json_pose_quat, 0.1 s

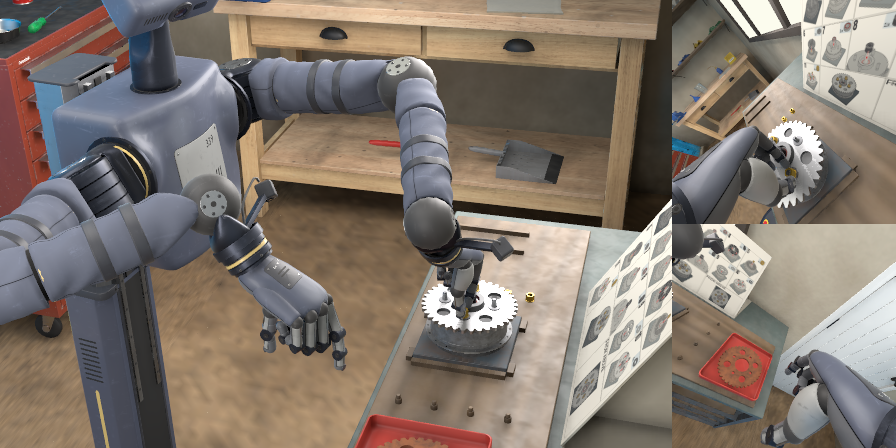R 459 -323 1102, 0 0 -100, 100 0 0, 56, tips 15 -1 125, 15 95 126, 6 44 74, -10 40 65, -22 39 59. L 551 40 971, 0 0 -100, -6 -100 0, 4, tips 15 -33 124, 16 -60 125, 6 -43 74, -10 -40 66, -21 -39 60. Base. Camera 939 -1207 1826, -38 79 -48, 91 42 -4
{"right": {"position": [0.459, -0.323, 1.102], "rotation": [0.002, 0.708, 0.707, 0.002], "gripper": 0.056, "thumb": [0.015, -0.001, 0.125], "index": [0.015, 0.095, 0.126], "middle": [0.006, 0.044, 0.074], "ring": [-0.010, 0.040, 0.065], "little": [-0.022, 0.039, 0.059]}, "left": {"position": [0.551, 0.040, 0.971], "rotation": [0.000, -0.999, 0.032, 0.001], "gripper": 0.004, "thumb": [0.015, -0.033, 0.124], "index": [0.016, -0.060, 0.125], "middle": [0.006, -0.043, 0.074], "ring": [-0.010, -0.040, 0.066], "little": [-0.021, -0.039, 0.060]}, "base": [0.000, 0.000, 0.000]}

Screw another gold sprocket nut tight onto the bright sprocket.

{"right": {"position": [0.460, -0.323, 1.102], "index": [0.015, 0.096, 0.126], "middle": [0.006, 0.044, 0.073], "ring": [-0.010, 0.040, 0.066], "little": [-0.021, 0.038, 0.059]}, "left": {"position": [0.551, 0.039, 0.969], "rotation": [0.001, -0.998, 0.069, 0.002], "gripper": 0.000, "thumb": [0.015, -0.037, 0.125], "index": [0.015, -0.059, 0.125], "middle": [0.006, -0.044, 0.074]}}
